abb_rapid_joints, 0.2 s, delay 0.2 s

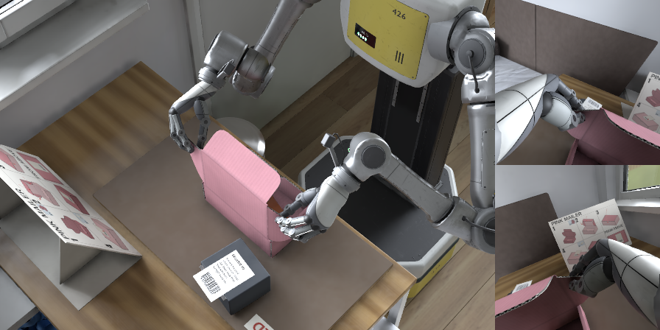R joints 26 13 -17 133 2 -95 85, 621 -139 204, 46 62 -64, 81 -59 1, 4, tips 16 37 135, 25 57 136, 6 59 136, -11 64 132. L joints 32 40 -35 135 11 -86 115, 620 143 202, 45 -61 -65, -81 -59 -1, 0, tips 17 -42 134, 24 -55 134, 7 -58 136, -11 -64 131. Torso joints 696. Base. Camera 1228 713 1591, -39 -43 -82, -70 71 -4
T_ROB_R: MoveAbsJ [25.7,13.0,-17.5,132.9,2.3,-94.7,85.2], vmax, fine, tool0;
T_ROB_R: g_MoveTo 4.4;
T_ROB_R: Set_thumb [16.3,37.1,134.6];
T_ROB_R: Set_index [24.7,56.6,135.6];
T_ROB_R: Set_middle [6.5,58.8,135.8];
T_ROB_R: Set_ring [-11.0,64.3,132.2];
T_ROB_L: MoveAbsJ [31.7,40.5,-35.2,135.0,11.3,-86.4,114.7], vmax, fine, tool0;
T_ROB_L: g_MoveTo 0.0;
T_ROB_L: Set_thumb [17.2,-42.1,133.5];
T_ROB_L: Set_index [23.7,-54.7,133.9];
T_ROB_L: Set_middle [6.9,-58.5,135.6];
T_ROB_L: Set_ring [-11.2,-64.1,131.1];
Set_torso [695.5];
Set_base [0.0,0.0,0.0];

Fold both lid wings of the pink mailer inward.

T_ROB_R: MoveAbsJ [27.4,11.4,-29.4,132.4,-16.6,-104.2,99.4], vmax, fine, tool0;
T_ROB_R: g_MoveTo 0.0;
T_ROB_R: Set_thumb [22.0,81.6,111.5];
T_ROB_R: Set_index [20.3,35.2,122.7];
T_ROB_R: Set_middle [5.7,42.3,127.7];
T_ROB_R: Set_ring [-11.0,55.5,128.1];
T_ROB_L: MoveAbsJ [35.0,31.7,-43.4,135.5,-4.4,-106.2,124.3], vmax, fine, tool0;
T_ROB_L: Set_thumb [23.0,-82.9,109.9];
T_ROB_L: Set_index [20.0,-34.2,122.1];
T_ROB_L: Set_middle [5.8,-43.7,127.8];
T_ROB_L: Set_ring [-11.2,-56.6,128.5];
Set_base [0.0,0.1,0.0];
